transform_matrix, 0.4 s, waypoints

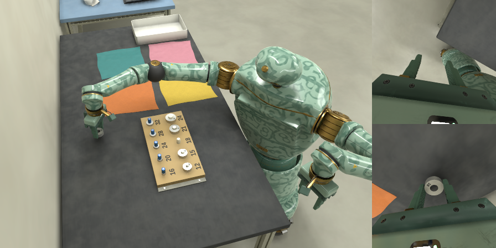R 653 -544 41, 4 -7 -100, 91 42 1, 41. L 460 299 153, -1 1 -100, -34 -94 -1, 57. Base. Camera 1147 353 1078, -53 -44 -72, -64 77 0
right matrix: -0.421 0.906 0.045 0.653 0.903 0.424 -0.073 -0.544 -0.085 0.010 -0.996 0.041; gripper: 0.041
left matrix: 0.940 -0.342 -0.012 0.460 -0.342 -0.940 0.010 0.299 -0.014 -0.005 -1.000 0.153; gripper: 0.057
base: 0.000 0.000 0.000

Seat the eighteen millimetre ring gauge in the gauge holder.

right matrix: -0.406 0.913 0.044 0.632 0.910 0.409 -0.075 -0.511 -0.086 0.009 -0.996 0.093; gripper: 0.001
left matrix: 0.940 -0.342 -0.012 0.460 -0.342 -0.940 0.009 0.300 -0.014 -0.005 -1.000 0.153
